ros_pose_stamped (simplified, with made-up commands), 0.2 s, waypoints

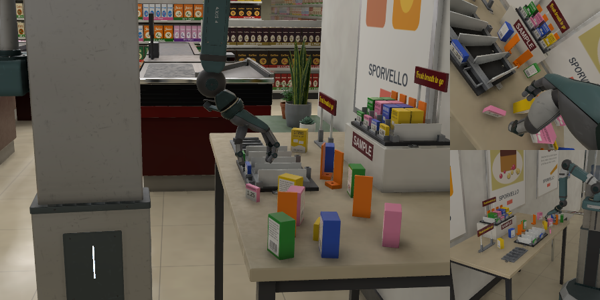R 24 -420 960, -15 -3 -99, 9 -100 2, 61, tips 15 9 124, 22 84 125, 4 85 125. Base. Camera -1421 -93 1348, 96 -16 -24, -17 -99 1
pose: {position: {x: 0.0241, y: -0.4203, z: 0.9600}, orientation: {x: 0.996, y: 0.046, z: -0.074, w: 0.014}}
gripper: {position: 0.0607}
thumb: {thumb_x: 0.0153, thumb_y: 0.0088, thumb_z: 0.1244}
index: {index_x: 0.0216, index_y: 0.0841, index_z: 0.1251}
middle: {middle_x: 0.0042, middle_y: 0.0848, middle_z: 0.1251}
base: {forward: 0.0000, left: 0.0000, turn_left: 0.000}

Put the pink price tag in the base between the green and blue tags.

pose: {position: {x: 0.0255, y: -0.4207, z: 0.9597}, orientation: {x: 0.996, y: 0.046, z: -0.075, w: 0.014}}
gripper: {position: 0.0608}
thumb: {thumb_x: 0.0154, thumb_y: 0.0089, thumb_z: 0.1245}
index: {index_x: 0.0215, index_y: 0.0841, index_z: 0.1251}
middle: {middle_x: 0.0042, middle_y: 0.0847, middle_z: 0.1251}
base: {forward: -0.0408, left: -0.0016, turn_left: 0.082}
